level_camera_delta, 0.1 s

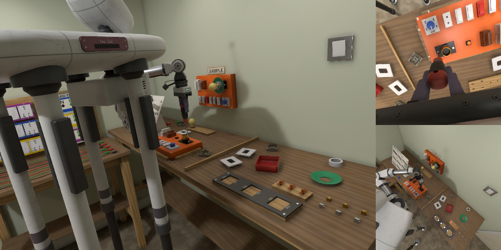R -47 235 1175, 0 100 0, -52 0 85, 31. Base. Camera 465, -3 26 96, 99 13 0

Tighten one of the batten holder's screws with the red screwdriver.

R499499500500441500490 B500500500
